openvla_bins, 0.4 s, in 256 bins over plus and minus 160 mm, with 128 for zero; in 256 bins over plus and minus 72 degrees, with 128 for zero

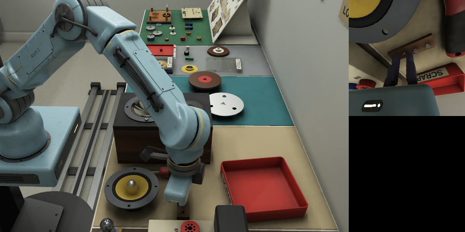R 20 177 780, 1 81 59, 26 -57 78, 15. Base. Camera 641, -1 -80 -60

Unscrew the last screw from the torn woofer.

127 77 90 128 129 129 55 128 128 128
